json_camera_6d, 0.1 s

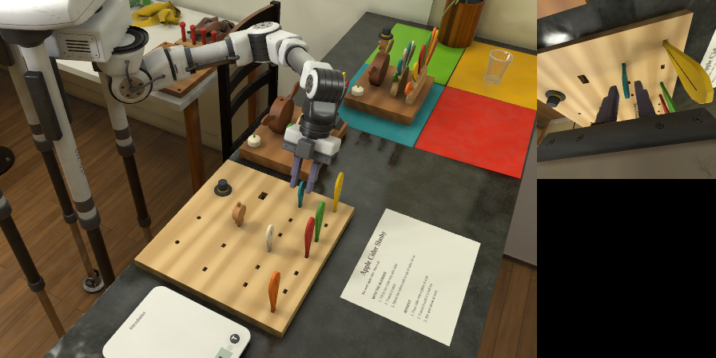R 73 12 1095, -18 89 42, 88 33 -34, 26. Base. Camera 844, 2 -73 -68
{"arm": {"position": [0.073, 0.012, 1.095], "rotation": [0.439, -0.305, 0.845, 0.880, 0.335, -0.336], "gripper": 0.026}, "base": [0.000, 0.000, 0.000]}

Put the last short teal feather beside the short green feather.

{"arm": {"position": [0.073, 0.019, 1.102], "rotation": [0.439, -0.305, 0.845, 0.881, 0.334, -0.336], "gripper": 0.026}, "base": [0.000, 0.000, 0.000]}
